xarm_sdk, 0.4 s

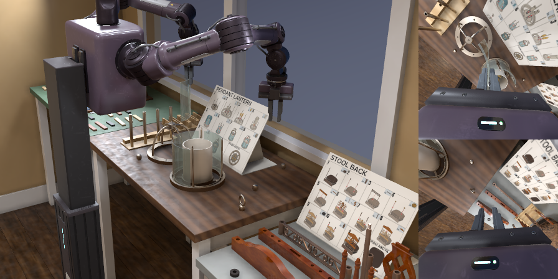R 499 -333 368, 0 0 -100, 68 -74 0, 18. L 486 212 365, 0 0 -100, 71 -70 0, 5. Base. Camera -613 -1644 990, 50 78 -38, 84 -54 0
right.set_servo_cartesian([499.4, -333.1, 367.7, 179.9, 0.0, 42.7])
right.set_gripper_position(138)
left.set_servo_cartesian([486.2, 212.1, 364.9, 179.9, -0.3, 45.6])
left.set_gripper_position(36)
base.move(0.0, 0.0, 0.0)

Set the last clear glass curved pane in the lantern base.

right.set_servo_cartesian([499.9, -332.9, 367.3, 179.8, 0.0, 42.7])
left.set_servo_cartesian([463.9, 115.7, 368.7, 180.1, -0.3, 30.9])
left.set_gripper_position(0)
base.move(0.1, 0.1, 0.0)
